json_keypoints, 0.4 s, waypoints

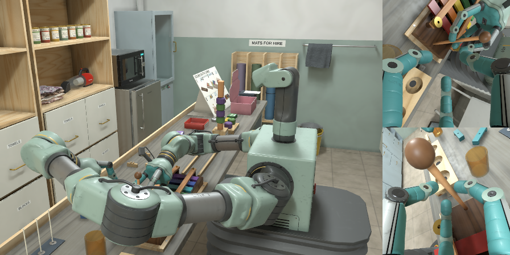R 399 167 137, 8 91 -40, 48 -39 -78, 27, tips 0 -22 146, 19 11 147, -18 11 146. L 451 256 200, -24 -68 -70, -10 -70 71, 46, tips 0 31 146, 27 -16 146, -26 -16 147. Base. Camera -51 1041 665, 31 -90 -30, -95 -32 -1
{"right": {"points": [388.6, 57.1, 185.2, 387.2, 175.7, 155.7, 410.0, 157.5, 118.8], "thumb": [0.0, -21.5, 146.4], "index": [19.0, 10.7, 146.6], "middle": [-18.4, 10.6, 146.5]}, "left": {"points": [479.4, 337.5, 283.9, 447.5, 233.5, 223.5, 454.0, 279.2, 177.0], "thumb": [0.0, 30.6, 146.4], "index": [26.7, -15.8, 146.5], "middle": [-26.5, -15.5, 146.7]}, "base": [0.0, 0.0, 0.000]}

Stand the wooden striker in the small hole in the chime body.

{"right": {"points": [386.4, 16.0, 212.7, 383.1, 135.6, 183.3, 408.5, 112.4, 139.1], "thumb": [0.0, -26.1, 146.4], "index": [22.7, 13.2, 146.4], "middle": [-22.8, 12.8, 146.5]}, "left": {"thumb": [0.0, 30.8, 146.5], "index": [26.0, -15.8, 146.3], "middle": [-26.5, -15.7, 146.6]}, "base": [0.0, 0.1, 0.000]}
